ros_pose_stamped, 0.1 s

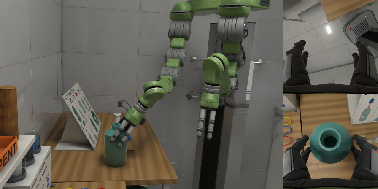R 578 101 904, 51 -26 -82, -45 -89 0, 116, tips 19 -66 147, 18 66 147, -18 66 147, -18 -66 147. L 318 352 986, 8 0 -100, -67 -74 -5, 126, tips 18 74 147, 18 -74 147, -18 -74 147, -18 74 147. Base. Camera 991 1092 1308, -46 -87 -20, -89 46 5
right_pose: {position: {x: 0.5777, y: 0.1010, z: 0.9038}, orientation: {x: 0.927, y: -0.223, z: 0.293, w: 0.071}}
right_gripper: {position: 0.1157}
right_thumb: {thumb_x: 0.0188, thumb_y: -0.0659, thumb_z: 0.1469}
right_index: {index_x: 0.0184, index_y: 0.0659, index_z: 0.1468}
right_middle: {middle_x: -0.0184, middle_y: 0.0657, middle_z: 0.1469}
right_ring: {ring_x: -0.0184, ring_y: -0.0655, ring_z: 0.1467}
left_pose: {position: {x: 0.3183, y: 0.3519, z: 0.9859}, orientation: {x: -0.932, y: 0.359, z: -0.037, w: 0.015}}
left_gripper: {position: 0.1261}
left_thumb: {thumb_x: 0.0184, thumb_y: 0.0740, thumb_z: 0.1466}
left_index: {index_x: 0.0184, index_y: -0.0741, index_z: 0.1465}
left_middle: {middle_x: -0.0184, middle_y: -0.0741, middle_z: 0.1465}
left_ring: {ring_x: -0.0184, ring_y: 0.0741, ring_z: 0.1465}
base: {forward: 0.0000, left: 0.0000, turn_left: 0.000}

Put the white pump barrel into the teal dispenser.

right_pose: {position: {x: 0.5777, y: 0.1011, z: 0.9449}, orientation: {x: 0.927, y: -0.223, z: 0.293, w: 0.070}}
right_gripper: {position: 0.1165}
right_thumb: {thumb_x: 0.0187, thumb_y: -0.0658, thumb_z: 0.1470}
right_index: {index_x: 0.0184, index_y: 0.0662, index_z: 0.1467}
right_middle: {middle_x: -0.0184, middle_y: 0.0660, middle_z: 0.1468}
right_ring: {ring_x: -0.0184, ring_y: -0.0655, ring_z: 0.1466}
left_pose: {position: {x: 0.3182, y: 0.3518, z: 0.9860}, orientation: {x: -0.932, y: 0.359, z: -0.037, w: 0.016}}
base: {forward: 0.0000, left: -0.0001, turn_left: 0.000}
